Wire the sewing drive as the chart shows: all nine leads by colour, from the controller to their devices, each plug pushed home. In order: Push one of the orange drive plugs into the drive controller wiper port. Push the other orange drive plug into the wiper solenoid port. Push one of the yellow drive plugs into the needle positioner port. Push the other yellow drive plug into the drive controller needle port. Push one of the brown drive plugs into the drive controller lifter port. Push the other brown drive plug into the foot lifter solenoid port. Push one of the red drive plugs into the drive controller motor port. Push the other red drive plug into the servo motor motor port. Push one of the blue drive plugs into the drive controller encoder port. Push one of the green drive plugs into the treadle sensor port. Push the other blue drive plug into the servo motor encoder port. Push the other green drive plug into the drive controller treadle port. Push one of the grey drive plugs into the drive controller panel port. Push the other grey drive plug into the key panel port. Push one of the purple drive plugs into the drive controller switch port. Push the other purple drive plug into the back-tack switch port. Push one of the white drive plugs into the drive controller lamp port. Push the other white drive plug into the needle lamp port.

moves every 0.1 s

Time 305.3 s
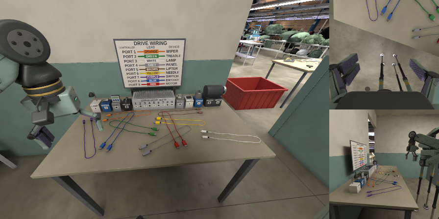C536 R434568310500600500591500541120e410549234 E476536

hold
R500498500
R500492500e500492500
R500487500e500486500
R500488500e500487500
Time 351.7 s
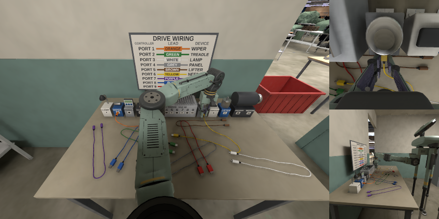C540 R561622387499600499600501501015e489568336 E500540

hold
hold
hold
hold
R500501500500500500510
R500501500500500500507
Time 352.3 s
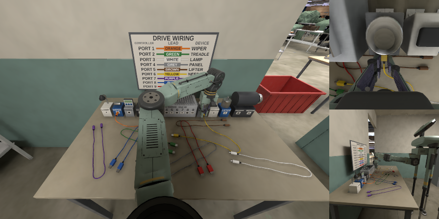C540 R561622387499600499600501500015e488568336 E500540

hold
hold
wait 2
R500499500
R500496500
R500491500
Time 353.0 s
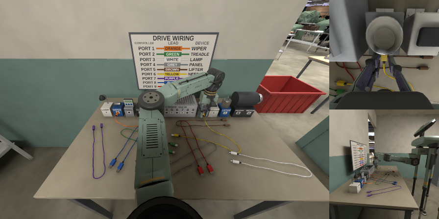C540 R561622387499600499600501500022e488567335 E500540

R500485498
R500481495
R500480490e498487498
R500484490
R500492494
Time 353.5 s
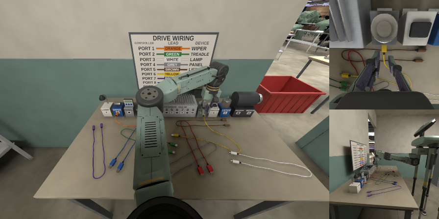C540 R562613384499600500600501500022e487562335 E500540

hold
hold
hold
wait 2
R500500499
hold
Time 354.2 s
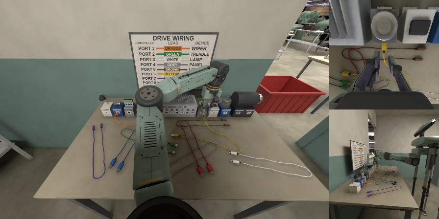C540 R562613383499600499600501500022e487562334 E500540

hold
hold
R497499492500499500534
R494499481500497500500
R489498469500494500500e475495494
R485497460499490500500e469493491
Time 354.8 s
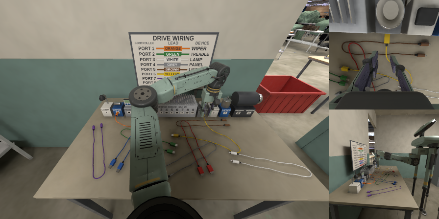C540 R559612375499600500600501505036e480561333 E500540

R478497460499480500500e464492488
R471498465499469500500e462491485
R468499477499462500500e465491484
R467500488499459500500e470491484
R468500494499457500500e473491484
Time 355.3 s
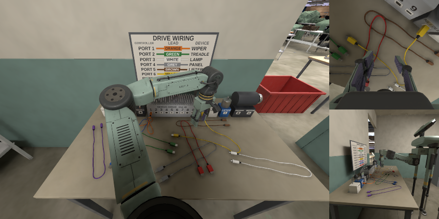C540 R546611361500600499586501551056e462556325 E500540

R468500495499458501500e475490483
R467501495499458501500e474490481
R466504494500460501500e473491479
R467509491500467501500e474495479
R470514488500476500500e475499480
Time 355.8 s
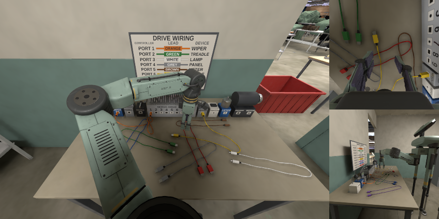C540 R527613357500600499523501597056e447552315 E500540

R477515489500486500500
R484513491
R492508494499498500500
R496504498
R498502499
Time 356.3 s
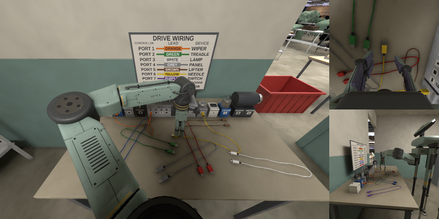C540 R519619353500600498509502600056e440554309 E500540

hold
hold
hold
R500505500501502501474
R500510499501503502500
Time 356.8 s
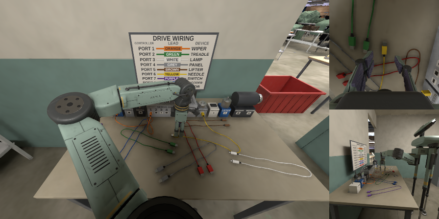C540 R519621352499600499511501599053e440554309 E500540

R501517499500503503500
R501521499500502502500
R500521499501501501500
R499515500
R500510500
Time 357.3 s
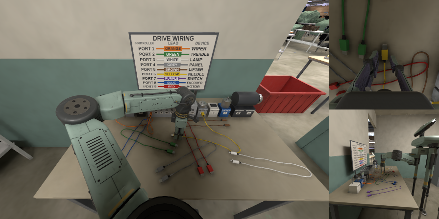C540 R519630352496600500514501599030e441558311 E500540

R500505500
R500502500e500497499
hold
hold
hold
R500500500500500500470
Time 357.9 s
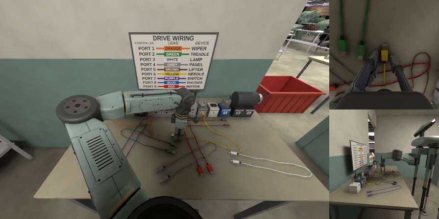C540 R519631352496600500513501599030e441557311 E500540

hold
hold
hold
hold
hold
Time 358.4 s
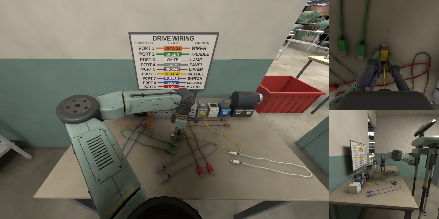C540 R519631352496600500514501599016e441557311 E500540

hold
hold
hold
hold
R500491500500501499500
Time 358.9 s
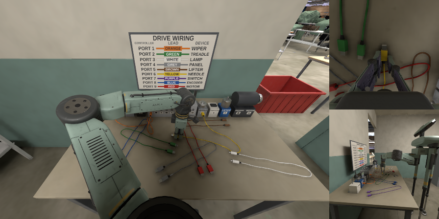C540 R519631352496600500513501599015e441557311 E500540

R501480501499501498500
R501466504499504498500
R500459507500509498500
R500465512500523499500e505492501
R501478517500536500500e508500507
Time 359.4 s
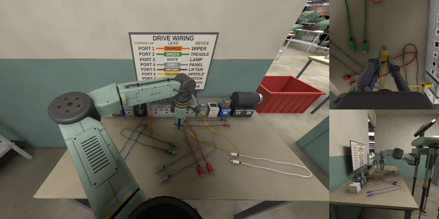C540 R519616354500600500524500597015e441554310 E500540

R502490520500543501500e509507511
R501497520501544501500e509511512
R501501519501545501500e507514511
R501503520501545500500e507513510
R502506522501544500500e508512510
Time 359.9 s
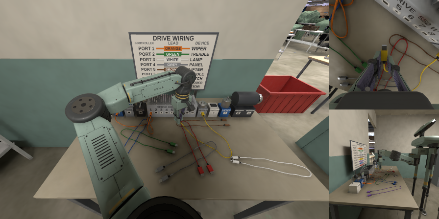C540 R520612366499600501590501544015e445559315 E500540

R501509525502542500500e508514510
R501516526501531500500e508516510
R500522525501516500500e509515510
R500520520501506500500e508511508
R500512514501502500500
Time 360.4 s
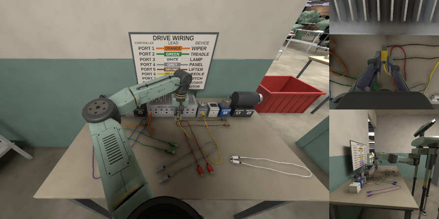C540 R520620378500600502600500500015e450567321 E500540

R500506508
R500503505
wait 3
R500500500
hold
hold
R500500501
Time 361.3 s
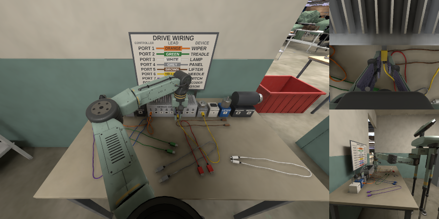C540 R520622381500600503600500499015e451568322 E500540

R500500502500499500500
R500500504
R500500505
R500500506
R500500506
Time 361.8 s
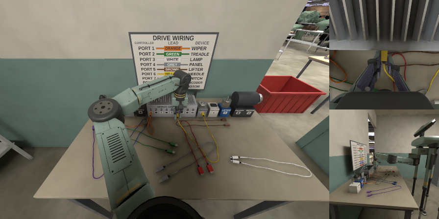C540 R520622383500600503600500500015e452568322 E500540

R500500505
R499500505
R500500506
R500500508
R500500509
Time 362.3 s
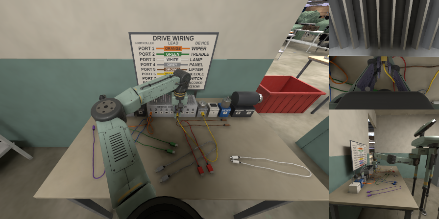C540 R520622386500600502600500500015e454568324 E500540

R500500509
R500500510
R500500512
R500501514
R500501514
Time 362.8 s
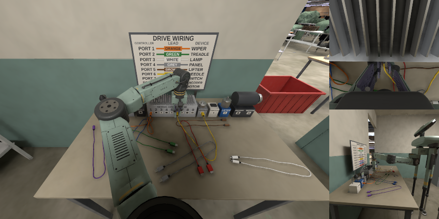C540 R520622387499600500600501500015e456569325 E500540

R500500514
R500502501500500500500
hold
hold
R500501501
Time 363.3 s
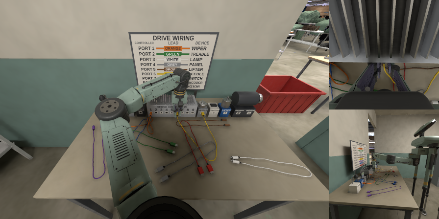C540 R520622387499600499600501500015e456569325 E500540

hold
hold
R500501500
R500501499
hold
R500501498
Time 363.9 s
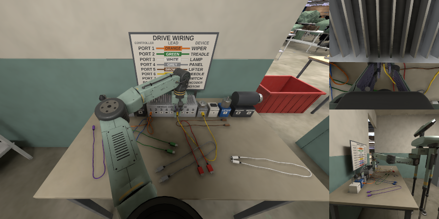C540 R520622387499600500600501500015e456569325 E500540

hold
hold
hold
R500501499499500500510
R500501500499500500507
hold
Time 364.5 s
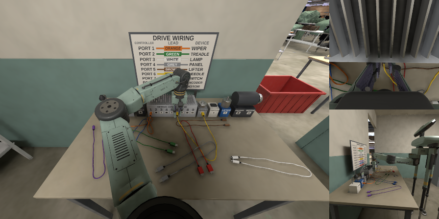C540 R520623387499600499600501500022e456569325 E500540

hold
R500497500
R500493500
R500487499
R500482497
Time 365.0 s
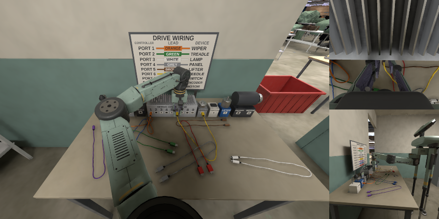C540 R520621387499600499600501500022e456568325 E500540

R500480492e497488496
R500482489e496487495
R500488492
hold
hold
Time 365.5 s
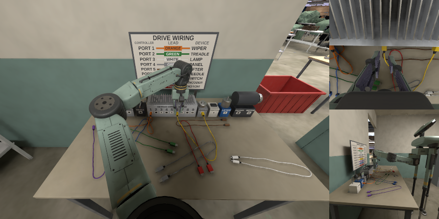C540 R520612383499600499600501500022e455563323 E500540

hold
R504500493500501500512
R508499484500503500500
R514498473499504500500
R519498466499506500500
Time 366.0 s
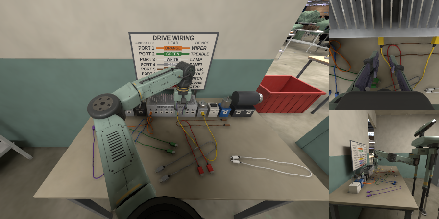C540 R523612377499600499600501497033e453563322 E500540

R527498464499512500500e503496501
R535498468498518499500e513496507
R542499485498524499500
R545500503499529499500
R546501513499532499500
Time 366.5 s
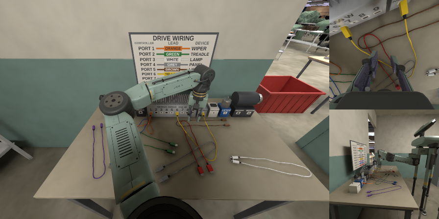C540 R543611366499600497592499461034e463564328 E500540

R545501516500531499500e544503517
R546501516500532499500e545501514
R545500517501532499500e547501512
R544501517501532499500e547502509
R546501517501532499500e551504507
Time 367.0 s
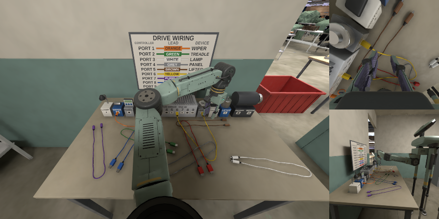C540 R564612374499600497559498419034e489565335 E500540

R545503517501530499500e549504503
R546506516502528499500e550503500
R542511512503522499500e543504498
R535515507504514500500e534504497
R524514504505506500500e520505498
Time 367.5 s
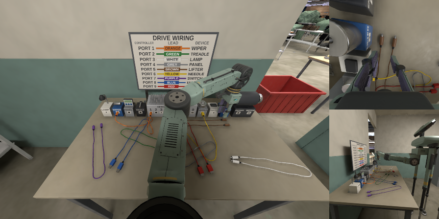C540 R589616381499600500513500401034e513567335 E500540

R516512502505502500500
R508507501
R505504500
R502502500
hold
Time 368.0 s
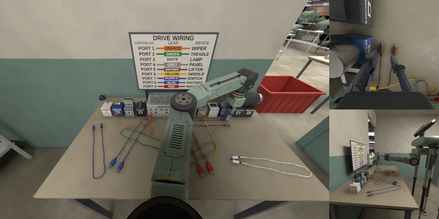C540 R594620382499600504511504401034e517569335 E500540

hold
hold
R499504502501504499488
R498510504501507498500
R498517505501508497500
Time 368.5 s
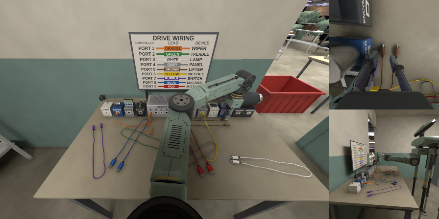C540 R594623383501600505504505400027e515571335 E500540

R499520504501507497500
R499519503
R500515501
R500510500
R500505500
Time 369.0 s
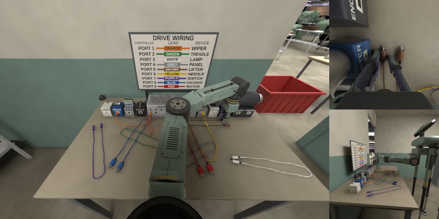C540 R594631384503600506500506400022e513576336 E500540

R500502500
hold
R500500500
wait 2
R500500500500501500478
hold
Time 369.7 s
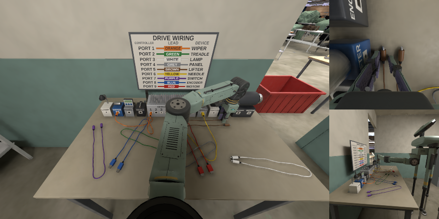C540 R594631384503600506499506400022e513576336 E500540

hold
hold
hold
hold
hold
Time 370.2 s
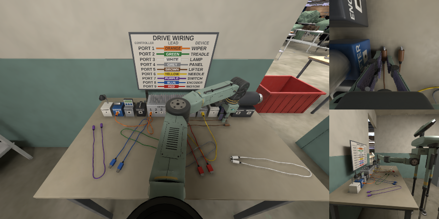C540 R594631384503600506499506400013e513576336 E500540

hold
hold
hold
R499491499498500501500e504491499
R498481496496499502500
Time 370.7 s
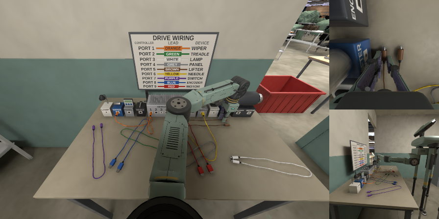C540 R593629383502600504499504400013e513575336 E500540

R494472486495498502500
R487469474496496502500
R479468463498493502500
R471471459499490501500e457483500
R460479468499483500500
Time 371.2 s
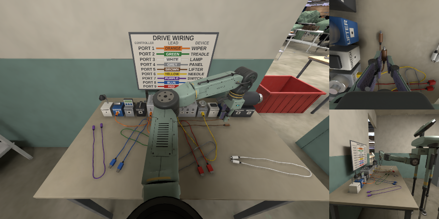C540 R583613367500600501512501401013e502567336 E500540

R449487482498474500500
R445495495498469499500e446497493
R443500503499467500500e448497490
R444501506500467500500e450499487
R444501507500467500500e453500485
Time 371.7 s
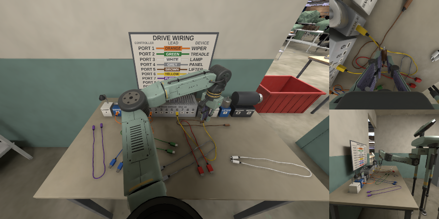C540 R554611366501600501564500423013e473565332 E500540

R442502507500466500500e454499482
R444502507500467500500e457499480
R444502507500467500500e460497478
R445502507500468500500
R445505510500468501500
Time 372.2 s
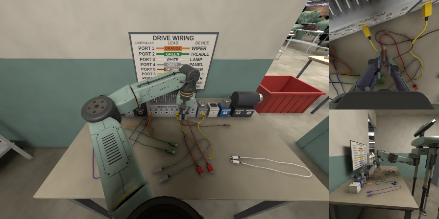C540 R523612370501600502597499475013e450564320 E500540

R449509514501470501500
R467517519500480501500e488506492
R485523523500491501500e501507502
R497521521
R500513515
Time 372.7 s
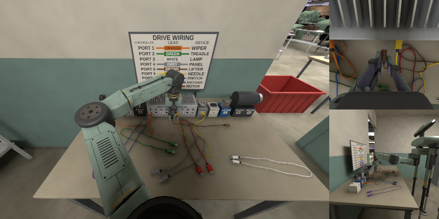C540 R511621380500600502600500500013e445568317 E500540

R501505509
R501503505
R500502502
hold
hold
hold
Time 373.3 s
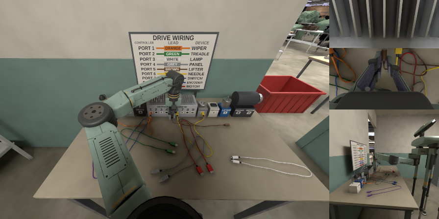C540 R511622382500600503600500499013e446569319 E500540

hold
R500500501
R500500503500499499500
R501500504501498499500
R501500505501499500500
R500500505
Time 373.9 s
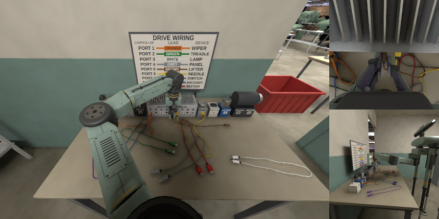C540 R512622384500600503600500501013e447569319 E500540

R499500506
R500500506
R500500506
R500500507
R500500508
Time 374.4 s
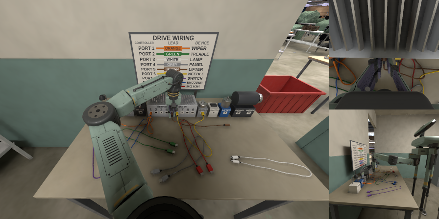C540 R511622386500600502600500500013e448570320 E500540

R500500509
R501500511
R501501512
R500501511
R500500514
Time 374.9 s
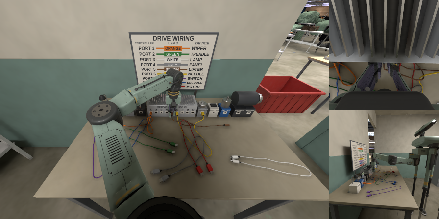C539 R512623388500600500600500501013e450570322 E500540

R500500516
R500502501500500500500
hold
hold
hold
